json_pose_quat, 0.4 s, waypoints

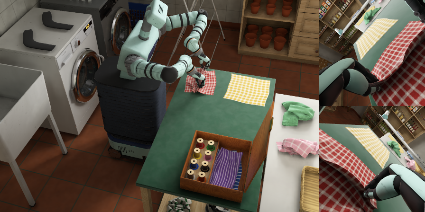R 498 -88 35, 1 1 -100, 100 -1 1, 0, tips 11 31 106, 16 42 105, 3 40 107. L 487 88 36, 0 0 -100, -100 0 0, 0, tips 13 -31 105, 18 -41 105, 4 -41 106. Base. Camera 848 -1801 1550, -25 68 -69, 95 30 -5
{"right": {"position": [0.498, -0.088, 0.035], "rotation": [0.000, -0.712, -0.702, -0.006], "gripper": 0.000, "thumb": [0.011, 0.031, 0.106], "index": [0.016, 0.042, 0.105], "middle": [0.003, 0.040, 0.107]}, "left": {"position": [0.487, 0.088, 0.036], "rotation": [0.002, -0.707, 0.707, 0.000], "gripper": 0.000, "thumb": [0.013, -0.031, 0.105], "index": [0.018, -0.041, 0.105], "middle": [0.004, -0.041, 0.106]}, "base": [0.000, 0.000, 0.000]}

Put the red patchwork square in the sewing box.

{"right": {"position": [0.478, -0.091, 0.187], "thumb": [0.015, 0.055, 0.096], "index": [0.016, 0.028, 0.100], "middle": [0.004, 0.031, 0.102]}, "left": {"position": [0.480, 0.089, 0.187], "thumb": [0.015, -0.053, 0.096], "index": [0.016, -0.028, 0.099], "middle": [0.004, -0.033, 0.102]}}
